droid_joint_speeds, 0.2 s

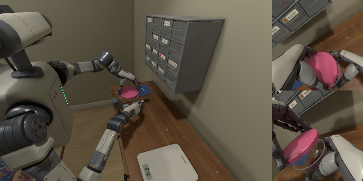R joints 12 17 -43 117 -158 36 -105, 399 123 121, 2 94 -34, 100 0 7, 87, tips 16 -7 125, 21 97 125, 4 94 125, -13 90 121, -27 91 109. L joints 66 49 -50 135 55 -106 72, 399 132 196, 1 -6 -100, -100 -7 0, 96, tips 15 16 121, 21 -106 124, 4 -107 125, -12 -104 122, -28 -100 105. Torso joints 538. Camera 272 -451 592, 23 80 -55, 96 -28 0

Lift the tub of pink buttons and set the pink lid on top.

[0.00, 0.00, 0.00, 0.00, 0.00, -0.01, 0.00, 0.25, 0.000, 0.000, 0.000, 0.000, 0.000, 0.000, 0.000, 0.000, 0.000, 0.000, 0.000, 0.000, 0.000, 0.000, 0.000, -0.15, 0.23, -0.19, -0.02, -0.04, 0.46, 0.06, 0.03, 0.000, 0.000, 0.000, 0.000, 0.000, 0.000, 0.000, 0.000, 0.000, 0.000, 0.000, 0.000, 0.000, 0.000, 0.000, 0.002]
